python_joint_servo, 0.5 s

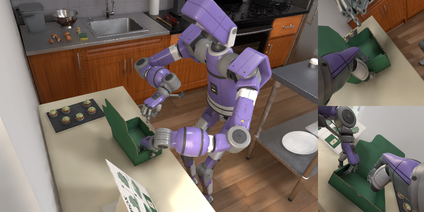R joints 78 31 -77 132 6 -91 73, 460 2 989, 37 8 -93, 91 20 37, 0, tips 24 46 82, 17 49 125, 6 43 77, -10 40 67. L joints 76 38 -59 84 89 -70 -54, 511 112 880, 0 2 -100, -7 100 2, 5, tips 15 -39 122, 21 -58 125, 4 -60 124, -12 -65 121. Torso joints 458. Base. Camera 947 782 1772, -46 -65 -60, -84 54 5
right.servo_j([1.366, 0.549, -1.336, 2.311, 0.106, -1.587, 1.276])
right.gripper.move(0.000)
right.move_thumb(0.024, 0.046, 0.082)
right.move_index(0.017, 0.049, 0.125)
right.move_middle(0.006, 0.043, 0.077)
right.move_ring(-0.010, 0.040, 0.067)
left.servo_j([1.320, 0.668, -1.022, 1.461, 1.561, -1.216, -0.941])
left.gripper.move(0.005)
left.move_thumb(0.015, -0.039, 0.122)
left.move_index(0.021, -0.058, 0.125)
left.move_middle(0.004, -0.060, 0.124)
left.move_ring(-0.012, -0.065, 0.121)
torso.move(0.458)
base.move(0.000, 0.000, 0.000)

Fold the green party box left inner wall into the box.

right.servo_j([1.338, 0.255, -1.455, 2.059, -0.068, -1.609, 1.339])
right.move_thumb(0.021, 0.044, 0.080)
right.move_index(0.017, 0.048, 0.125)
right.move_middle(0.007, 0.044, 0.075)
right.move_ring(-0.010, 0.041, 0.067)
left.servo_j([1.318, 0.666, -1.024, 1.460, 1.560, -1.215, -0.941])
left.gripper.move(0.000)
left.move_thumb(0.016, -0.050, 0.118)
left.move_index(0.020, -0.048, 0.122)
left.move_middle(0.004, -0.057, 0.123)
